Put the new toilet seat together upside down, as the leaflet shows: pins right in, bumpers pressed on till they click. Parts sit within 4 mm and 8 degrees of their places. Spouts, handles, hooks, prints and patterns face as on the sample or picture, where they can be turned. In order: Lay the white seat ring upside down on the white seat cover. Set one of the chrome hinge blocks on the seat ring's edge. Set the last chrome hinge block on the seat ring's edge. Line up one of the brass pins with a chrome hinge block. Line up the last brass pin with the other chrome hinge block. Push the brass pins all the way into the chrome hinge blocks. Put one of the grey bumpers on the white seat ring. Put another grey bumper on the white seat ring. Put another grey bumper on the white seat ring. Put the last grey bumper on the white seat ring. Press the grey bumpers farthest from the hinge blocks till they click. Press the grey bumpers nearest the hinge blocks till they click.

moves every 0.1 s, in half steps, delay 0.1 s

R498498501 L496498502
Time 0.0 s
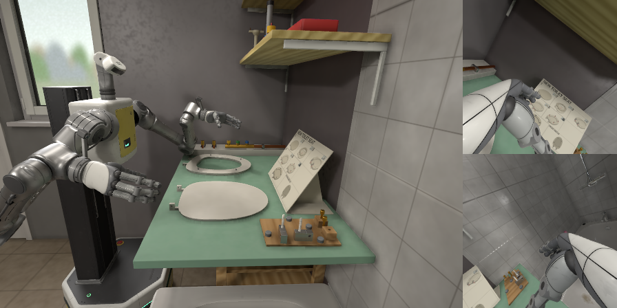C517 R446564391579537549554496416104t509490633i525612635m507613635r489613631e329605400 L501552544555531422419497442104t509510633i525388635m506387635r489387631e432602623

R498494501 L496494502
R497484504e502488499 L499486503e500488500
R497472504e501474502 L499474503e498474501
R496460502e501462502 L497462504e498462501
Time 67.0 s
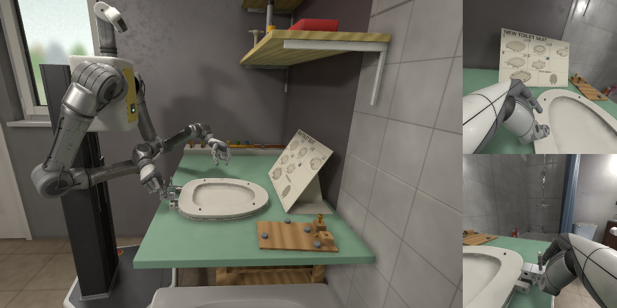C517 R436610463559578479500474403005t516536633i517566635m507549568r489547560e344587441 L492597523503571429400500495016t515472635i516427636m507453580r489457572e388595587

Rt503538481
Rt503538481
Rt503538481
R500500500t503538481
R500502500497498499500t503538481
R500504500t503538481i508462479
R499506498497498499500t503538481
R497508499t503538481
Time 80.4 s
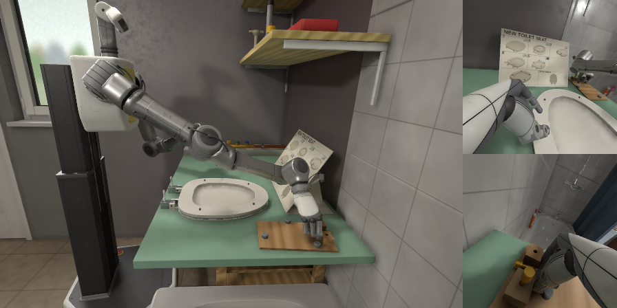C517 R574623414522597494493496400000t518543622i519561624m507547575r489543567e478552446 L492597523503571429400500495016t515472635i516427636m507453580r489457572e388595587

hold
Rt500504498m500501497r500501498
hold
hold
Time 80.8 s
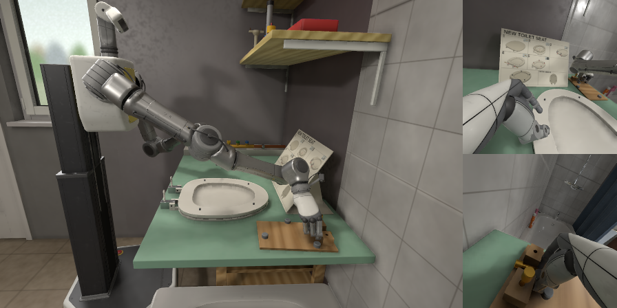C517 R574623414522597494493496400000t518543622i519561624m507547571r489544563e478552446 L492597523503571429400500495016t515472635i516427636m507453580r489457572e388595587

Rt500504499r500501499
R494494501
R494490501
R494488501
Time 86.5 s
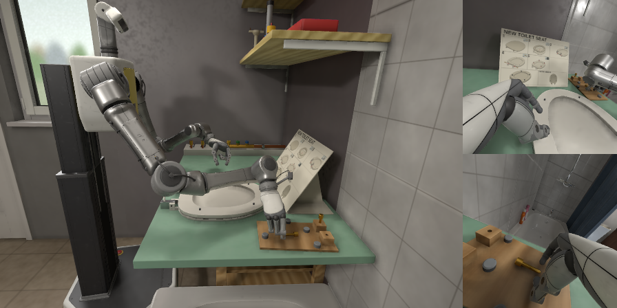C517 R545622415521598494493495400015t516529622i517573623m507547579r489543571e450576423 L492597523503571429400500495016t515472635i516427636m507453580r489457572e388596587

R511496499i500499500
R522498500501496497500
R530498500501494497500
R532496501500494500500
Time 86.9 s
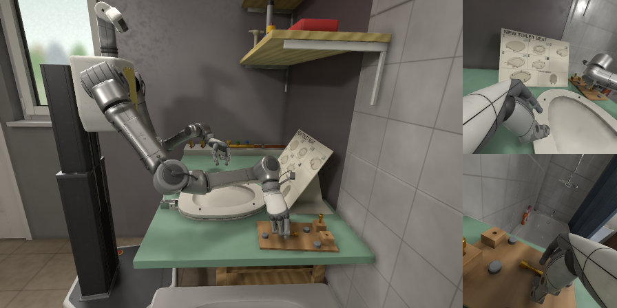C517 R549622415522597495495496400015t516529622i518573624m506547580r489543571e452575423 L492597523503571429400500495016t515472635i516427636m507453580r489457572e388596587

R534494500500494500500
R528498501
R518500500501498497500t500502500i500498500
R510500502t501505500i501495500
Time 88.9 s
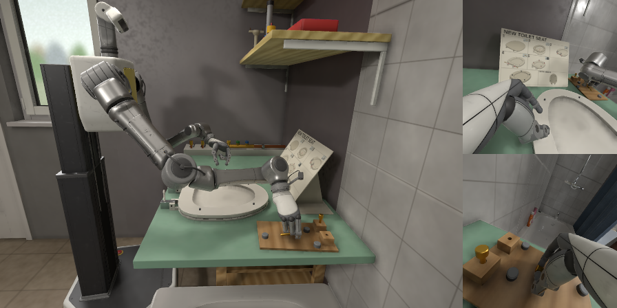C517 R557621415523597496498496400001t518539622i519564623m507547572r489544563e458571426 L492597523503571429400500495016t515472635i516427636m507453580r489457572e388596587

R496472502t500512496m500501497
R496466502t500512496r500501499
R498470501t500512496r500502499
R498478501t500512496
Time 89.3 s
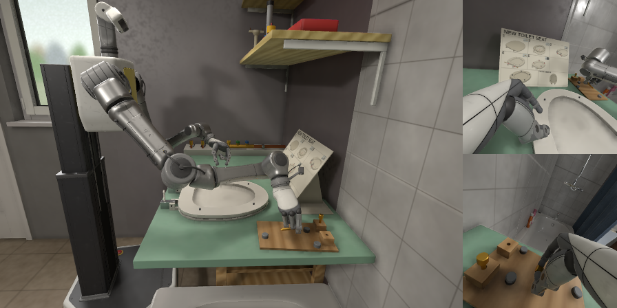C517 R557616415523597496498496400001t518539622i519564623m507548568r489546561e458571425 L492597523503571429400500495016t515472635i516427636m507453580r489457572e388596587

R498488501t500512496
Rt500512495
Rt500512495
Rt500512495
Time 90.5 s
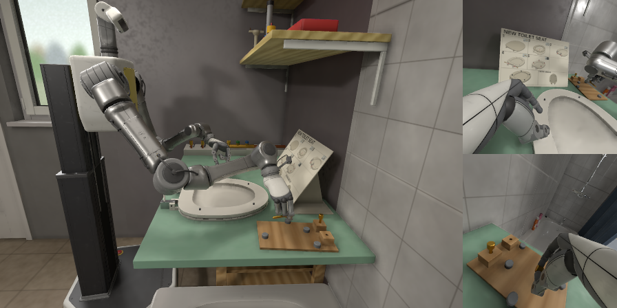C517 R549609424521598498514495401001t518539622i519564623m507548568r489547560e453573421 L492597523503571429400500495016t515472635i516427636m507453580r489457572e388595587

R445488563500462504500t500512496
R443492564500462504500t500512496
R444496565502462504500t500512496
R444498565501462502500t500512496e465512480
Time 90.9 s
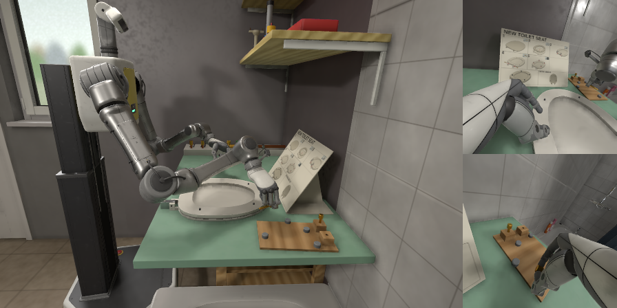C517 R537607437518598503540496409001t518539622i519564623m507548568r489547560e444578417 L492597523503571429400500495016t515472635i516427636m507453580r489457572e388596587

R444500565501460502500t500512495
R443500564501462502500t500512495
R443502564503462501500t500512495
R444504565503462501500t500512496
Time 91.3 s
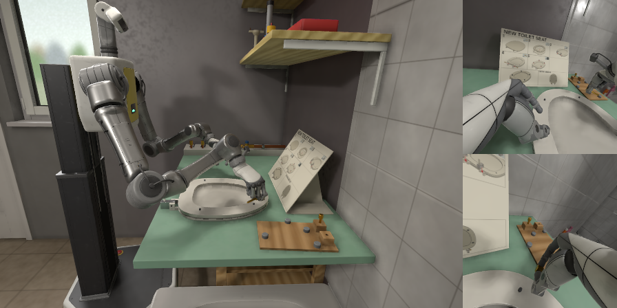C517 R526607451516598508564496423001t518539622i519564623m507548568r489547560e436581413 L492597523503571429400500495016t515472635i516427636m507453580r489457572e388595587

R443506564503460501500t500512496e474504480
R445508563503462501500t500512496e475502479
R445510563504462500500t500512496e475502482
R445514563504462500500t500512496e474504484
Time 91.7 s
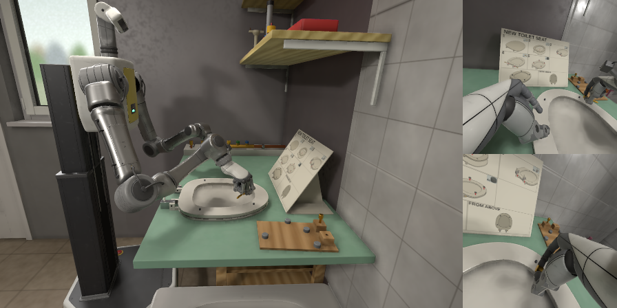C517 R514609465513598514582497444001t518539622i519564623m507548568r489547560e429583409 L492597523503571429400500495016t515472635i516427636m507453580r489457572e388596587

R446518560504462498500t500512496e475502486
R451522557504466498500t500512495e476504488
R454524551504470498500t500512495e479504491
R465526541504478498500t500512495e484504495
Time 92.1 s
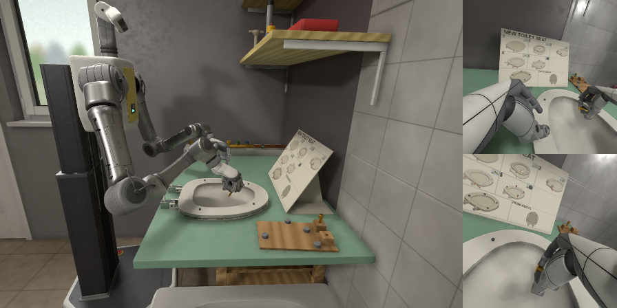C517 R504613477510598518594497466001t518539622i519564623m507548568r489547560e424584406 L492597523503571429400500495016t515472635i516427636m507453580r489457572e388595587

R475524529504486498500t500512496
R484518517502492499500t500512496
R492510506t500512496
R496504502t500512496
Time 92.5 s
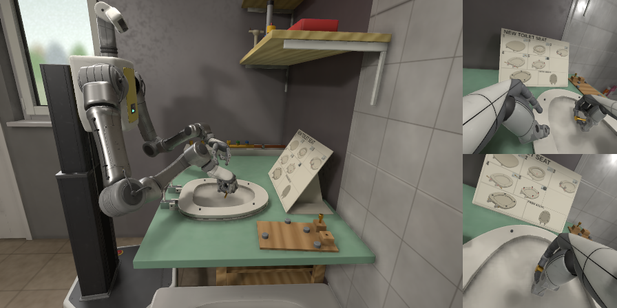C517 R499618483509597520597496476001t518539622i519564623m507548568r489547560e420584406 L492597523503571429400500495016t515472635i516427636m507453580r489457572e388595587

Rt500512496
Rt500512496
R498498501t500512495
Rt500512495
R498502501t500512495
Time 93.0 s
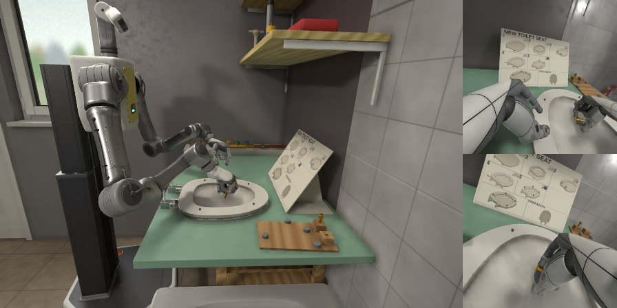C517 R499619483509597521597496476001t518539622i519564623m507548568r489547560e420585406 L492597523503571429400500495016t515472635i516427636m507453580r489457572e388595587

R498506501t500512496
R498510501t499512496
R497510499t499512496
R497508499t499512496
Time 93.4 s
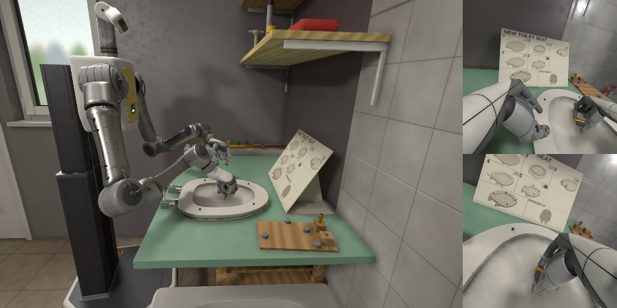C517 R499620483509597521597496476001t518539622i519564623m507548568r489547560e420585406 L492597523503571429400500495016t515472635i516427636m507453580r489457572e388595587

R498506501t500509497i502490496
Rt500503499i501497499
R498500501t500499500i500501500
hold
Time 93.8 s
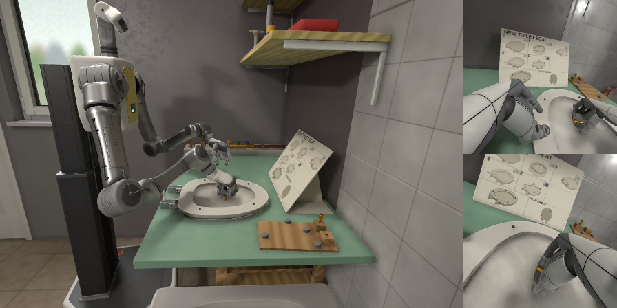C517 R499622483509597521597496476002t518538622i519565623m507548568r489547560e419585406 L492597523503571429400500495016t515472635i516427636m507453580r489457572e388595587

R497498499t500499500
Ri500501500
Rt500497500i500503500
Rt499492500i499507500m500499503r500498503
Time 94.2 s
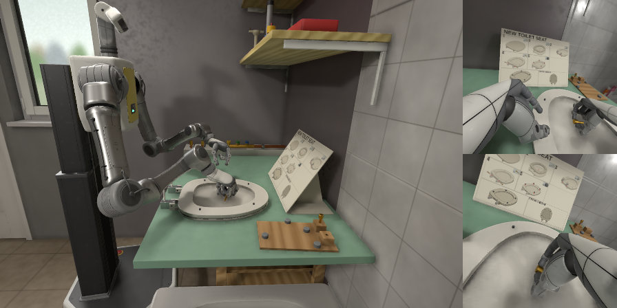C517 R499622483509597521597496476005t517536622i519566624m507548568r489547560e419585406 L492597523503571429400500495016t515472635i516427636m507453580r489457572e388595587

Rm500500506r500497507
Rt499496500i499503500m500500506r500497507
Rt500498500m500500507r500499506
Rm500500506r500500504
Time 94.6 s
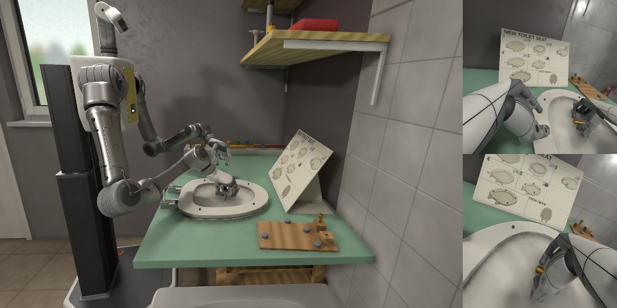C517 R499622483509597521597496476014t516530622i518573624m507548573r489544566e419585406 L492597523503571429400500495016t515472635i516427636m507453580r489457572e388595587

Rt500498500m500499505r500500503
Rm500500502
Rm500500501
R498498501r500500501
R498490501
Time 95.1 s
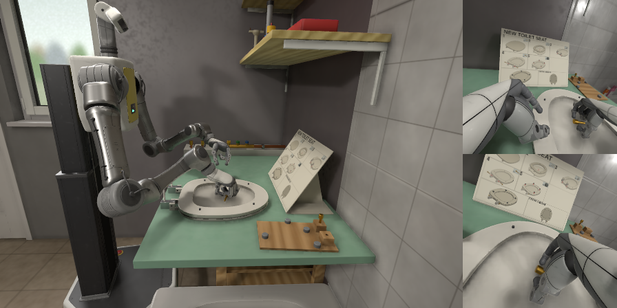C517 R499622483509597521597496476015t516528622i518573624m507547580r489544571e419585406 L492597523503571429400500495016t515472635i516427636m507453580r489457572e388595587

R498480501t500500501
R498462501t500501500
R498448501e521490496
R498448501e523490497
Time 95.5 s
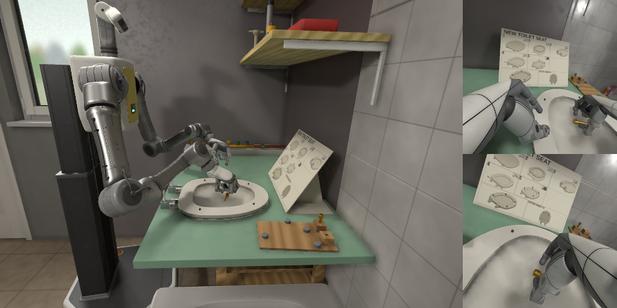C517 R499616483509597521597496476015t516528622i518573624m507547580r489544571e420585406 L492597523503571429400500495016t515472635i516427636m507453580r489457572e388595587

R500460500
R498478501
hold
hold
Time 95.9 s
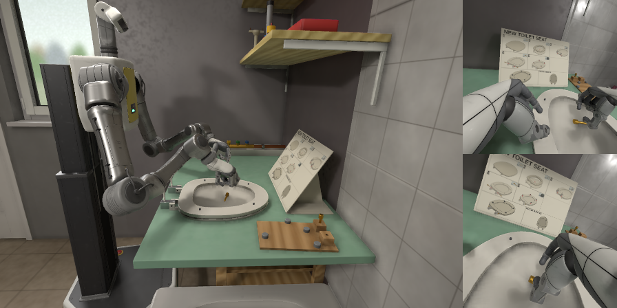C517 R499610483509597521597496475015t516529622i518573624m507547580r489544571e423583406 L492597523503571429400500495016t515472635i516427636m507453580r489457572e388595587

hold
Rt500500501i500501502
Rt498493507i498510508
Rt496480512i498524512
Rt494468510i499530509
Rt495471504i501524503
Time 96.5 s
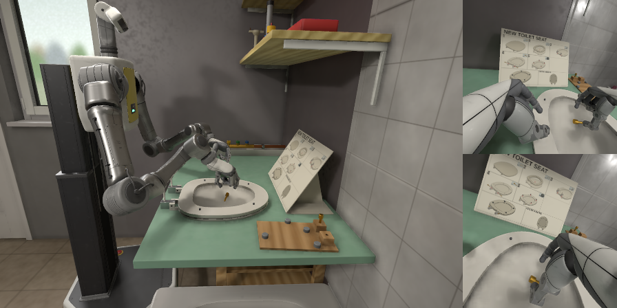C517 R499610483509597521597496476037t513516632i515591635m507547580r489544571e423583406 L492597523503571429400500495016t515472635i516427636m507453580r489457572e388595587

Rt497482499i501515498
Rt499491498
hold
hold
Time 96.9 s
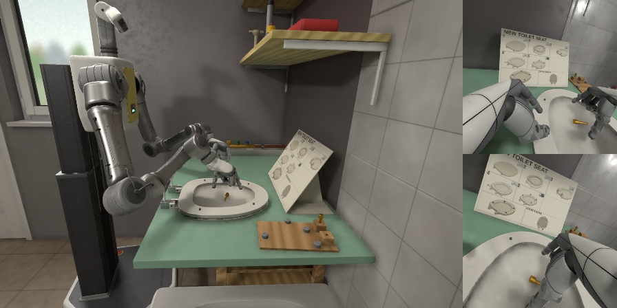C517 R499610483509597521597496476072t509491633i516612634m507547580r489544571e423583406 L492597523503571429400500495016t515472635i516427636m507453580r489457572e388595587

R504496495499498498500t501506501i500496501 L500498496
R513490491498496496500t501510501i500492501 L503500489502502499500
R528486481495492494500t502512501i500490501 L509500477502504499500e524494508
R542482472488486490500t502511500i500490500 L512500467502506499500e537488519
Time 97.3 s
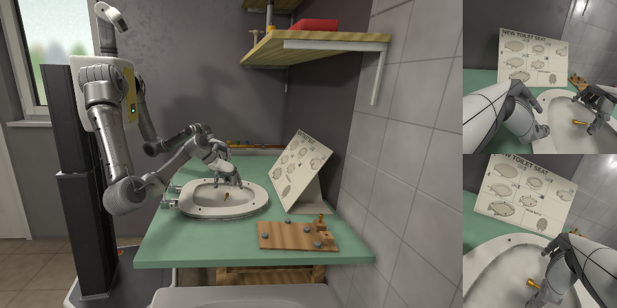C517 R501609481510597520597494478062t510498634i516605636m507547580r489544571e424583405 L493597521503571430400500496016t515472635i516427636m507453580r489457572e389595586

R553480463485480488500t502510500i500490500 L514502459504508498500e540488508
R557482459481476485500t502510500i500490500 L515504456504510498500
R557482459480474483500t502510500i500489500 L515506451504512500500
R556484460477474483500t502510500i500489500 L515508451504512500500e547486496
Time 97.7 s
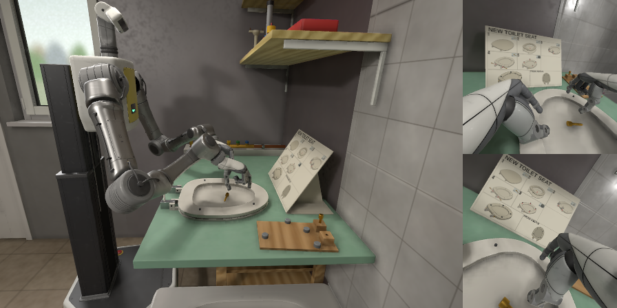C517 R513605473517598510598484494043t512511634i516592636m507547580r489544571e430575397 L496598512499573431400501502016t515472635i516427636m507453580r489457572e396593587

R557486461478474484500t502510500i500489500 L513512452504510500500e549482508
R557488461476474485500t501508500i500489500 L515514456504510498500e546482505
R555486462476474485500t501507500i500495500 L514516457504512498500e545482504
R554488461475474486500t501507500i500494500 L509518457504512498500e546480505
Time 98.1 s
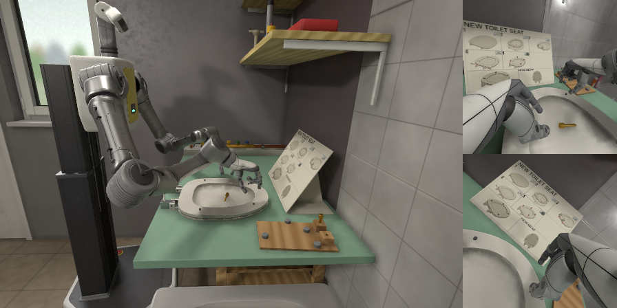C517 R526603464527596497595474517024t514522634i516579636m507547580r489544571e436565389 L499601502493575434401501511016t515472635i516427636m507453580r489457572e406590587

R556488460476474488500t499501499i500494499 L506524461504510498500e538482498
R557490461474474489500t501514496i502479495m500500498r500500498 L506528463502510499500e528488490
R555490462474476489500t500501500i500498500m500500501r500499500 L502526470502508499500e527486495
R555490462473476492500t500505499i500496499m500500501r500500499 L500524478502506499500e529484508
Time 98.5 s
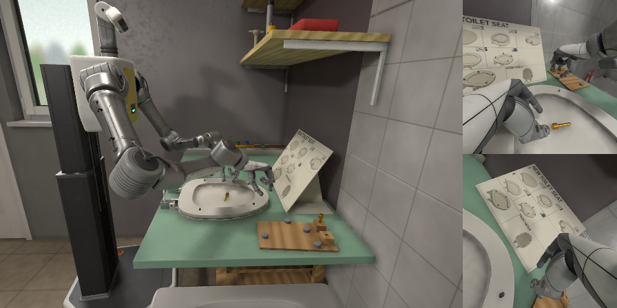C517 R538601455536592485588472539008t516532632i517565633m507547579r489544570e441555384 L501607493488577437402501519016t515472635i516427636m507453580r489457572e414587586

R555492462473476492500t499495502i499509502r500500501 L500518487500504500500
R557492461471476492500 L499512494
R556494460471478492500 L496502497500502500500
R554494461472478494500
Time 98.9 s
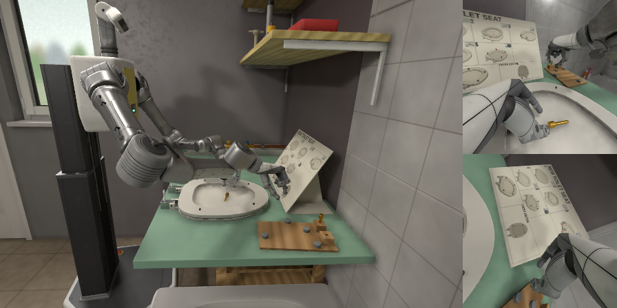C517 R551600446545585473577478559015t515529634i517572635m507547580r489544571e447546382 L501611490487577438402500521016t515472635i516427636m507453580r489457572e417585587

R554496461470478495500
R557498461470480495500
R554502465471482497500
R549504465476484497500
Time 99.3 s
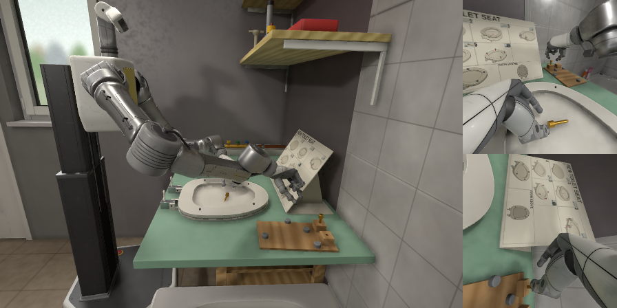C517 R564600436552577463567490574016t515528634i517573635m507547580r489544571e454539383 L501611490486577438402500522016t515472635i516427636m507453580r489457572e417585587

R541504470480488497500
R531506477487492498500 L498498501
R520504487493496499500
R508504494
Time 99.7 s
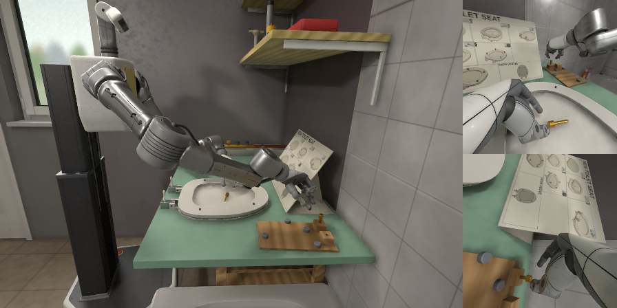C517 R572601430557571458560499580016t515528634i517573635m507547580r489544571e459536386 L501611490486577438402500522016t515472635i516427636m507453580r489457572e417585587

R501500497
R498498501
hold
hold
hold
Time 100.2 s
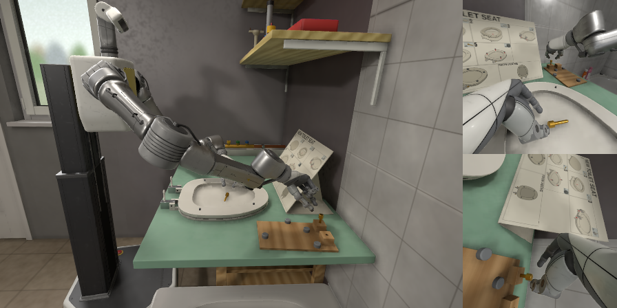C517 R573602429556571458560500580016t515528634i517573635m507547580r489544571e460537387 L501611490486577438402500522016t515472635i516427636m507453580r489457572e417585587

R504504498 L495504496499500498500
R509510495 L494512489
R516518492 L493520483498502496500
R521522489 L492526480498502496500
R519522488 L492526480
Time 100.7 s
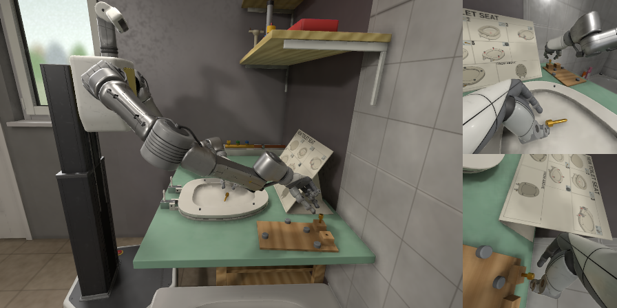C517 R575604428556571458560500580016t515528634i517573635m507547580r489544571e460538389 L500613488487577438403502522016t515472635i516427636m507453580r489457572e416586585

R512516489t500502500i499500500 L493518483499500498500t501496500i500504500
R508510494t501505500i500496500 L494510489t501493500i500507500
R504504498t501505500 L495506496i500507500
Rt501505500i500496500 Lt501494500i501508500
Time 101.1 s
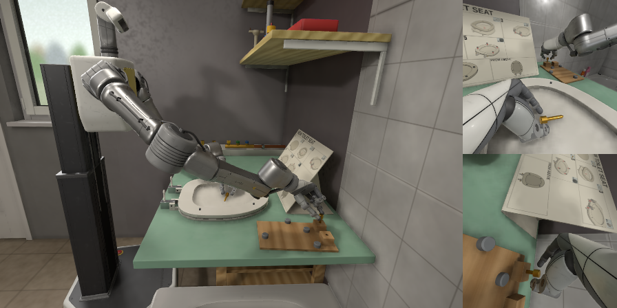C517 R579609426556571458560500580014t515530634i516572635m507547580r489544571e462541392 L499618485488577437403503523011t515469635i516430636m507453580r489457572e415587581

Rt501504500i500496500 Lt501495500i501507500
Rt501504500i500496500 Lt501495500
Rt500504500i500496500 Lt500495498i501507497
Rt500504500i500495500 Lt501488496i502514495m500500497r500500497
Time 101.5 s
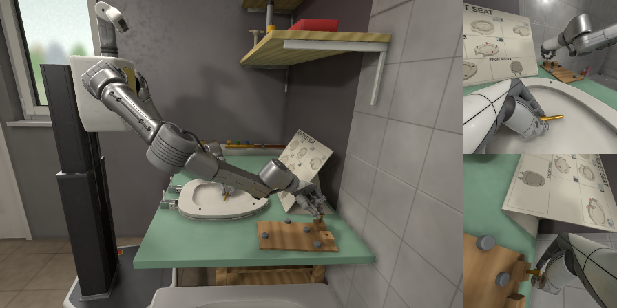C517 R579609426556571458560500580005t516535634i517567635m507547580r489544571e462541393 L499618484488577437403503523003t516464635i517436637m507453580r489457572e415587581

Rt500500499i500499500 Lt502484494i503517493
Rt500507497i501492497m500500499r500500499 Lt502483494m500500496r500500497
Rt501515495i502486495m500500496r500500497 Lt501489496i502511496m500500497r500500497
Rt502520494i503482493 Lt501491497i501509497m500500497r500500497
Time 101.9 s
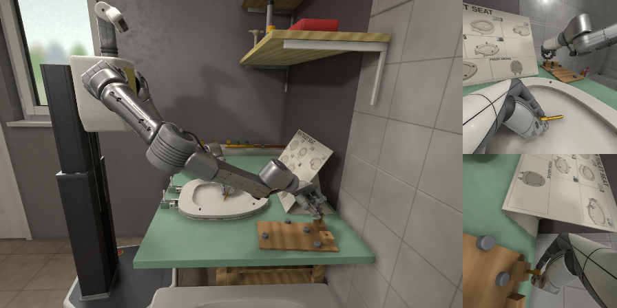C517 R579609426556571458560500580003t516536634i517564635m507547580r489544571e462541393 L499619484488577437403503523002t516463634i517438636m507453577r489457569e415587581

R498496501t502519494m500500497r500500497 Lt501491497m500500497r500500497
Rt501519493i503482493m500500497r500500497 Lt501490497m500500497r500499497
Rt501518493m500500497r500500497 Lt501490497m500500497r500499497
Rt501518493m500500497r500500497 L498496501
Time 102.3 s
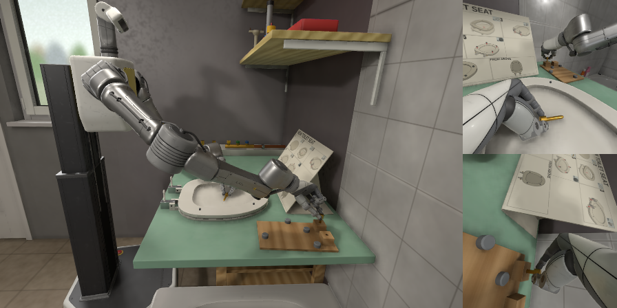C517 R579609426556571458560500580001t517538634i517564635m507547576r489544567e462541393 L499619484488577437403503523003t516464634i517438636m507453573r489456565e415587581

R496492502t501518494m500500497r500501497 L498494501t501490497m500500497r500499497
R496486502t501518494m500500497r500501497 L498488501
R498482501t501518494m500500497r500501497 L498484501t501490497m500500497r500499498
R498482501t501518493m500500497e509482500 L498482501
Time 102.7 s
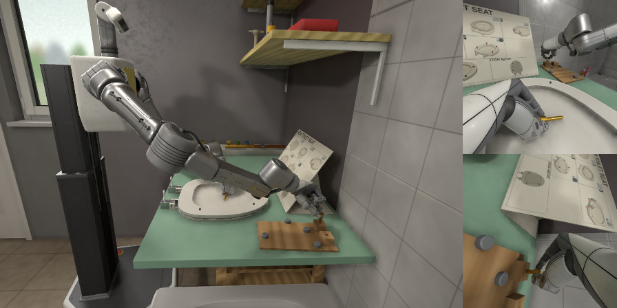C517 R579608426556571458560500580001t517538634i517564635m507548572r489544563e462541392 L499618484488577437403503523003t516464634i517438636m507452570r489455561e415587581

R498484501t501518493m500500497r500501498 L498486501t501490497m500499498r500498499
Rt501518493m500501498 L496490502
R496494502t501518494m500501498r500502499
Rt501518494
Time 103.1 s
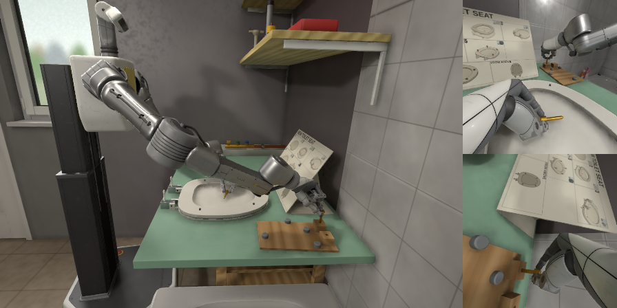C517 R580606426556571458560500580001t517538634i517564635m507548569r489546561e463538391 L499615484488577437403503523003t516464634i517438636m507452568r489453560e415587581

Rt501518494 L498498501
Rt501518493
Rt501518493 L498496501
R498492501t501518493 L498490501
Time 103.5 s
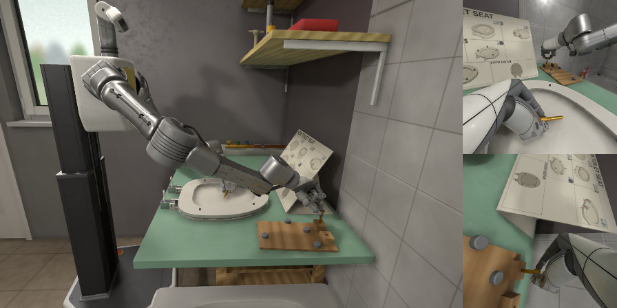C517 R579605426556571458560500580002t517538634i517564635m507549567r489547560e463538391 L499615484488577437403503523003t516464634i517438636m507451568r489453560e415587581

R496484502t501518494 L496482502
R496476502t501518494 L495472503
R496468502t501518494 L489464508
R494458501t501518494 L477460517501498497500
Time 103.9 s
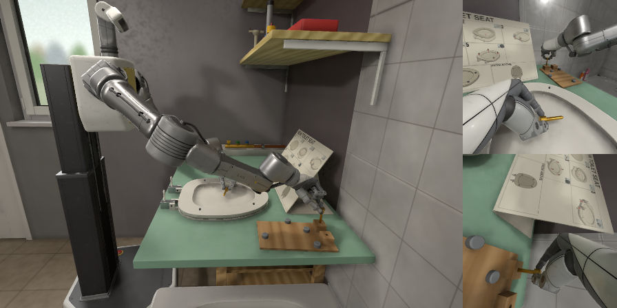C517 R580602426557571458560500580002t517538634i517564635m507549567r489547560e463536390 L499611484488577437403503523003t516464634i517438636m507451568r489453560e416587582

R481452503503500501500t501518493 L463464524500496496500
R465450502505502502500t501518493 L449470531497494495500t501489497
R441458504512504501500t501518493 L439480539496492493500t502487496i502512496
R419468504521504501500t501518494 L435490543496492493500t502485496i502514495
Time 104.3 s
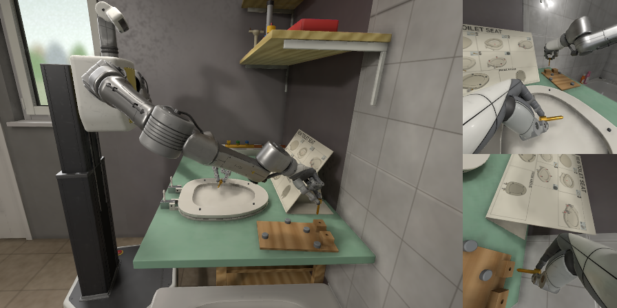C517 R575593426556572459561498579002t517538634i517564635m507549567r489547560e461529385 L491604490493577436402507519003t516464634i517438636m507451568r489453560e409589586

R402482502529506503500t501518494 L432496542496492493500t502483495i503516494
R395492503534506505500t501518494 L434500541496492493500t502482494i503518493e417516527
R394500504537508506500t501518493 L434504541496492493500t502480493i503520492e415512527
R392504505538508507500t501518493 L432506542496492493500t502480493
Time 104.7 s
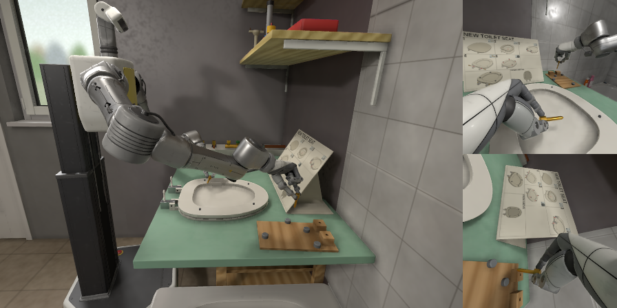C517 R554590427553581473564482574002t517538634i517564635m507549567r489547560e447528373 L478603499501575434402513512002t516463634i517439636m507451568r489453560e391593592

R391506503538510507500t501518493 L432508542496492493500t502481493
R393508502538510507500t501518494 L434510541496492493500t502481493
R393512502539510509500t501518494 L433514540496490493500t502480493
R394514504537510510500t501518494 L433516540495490494500t502481493
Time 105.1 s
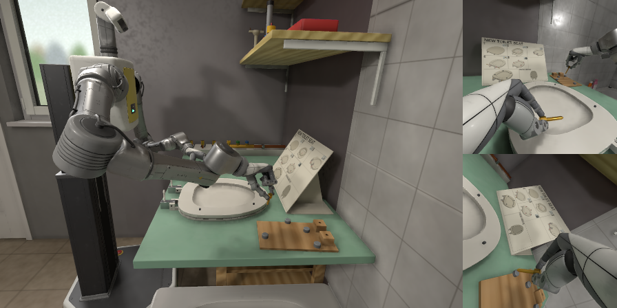C517 R532592429547588493571467563002t517538634i517564635m507549567r489547560e427533364 L464605508510573433402518506001t516463634i517439635m507451568r489453560e370595596

R394516504538510512500t501518494 L434518537495492494500t502481493
R394516504538510512500t501518493 L434522537496492493500t502481493
R394518504536510513500t501518493 L436528533496492493500t502481493
R394520504536510513500t501518493 L441532526495492494500t502481493
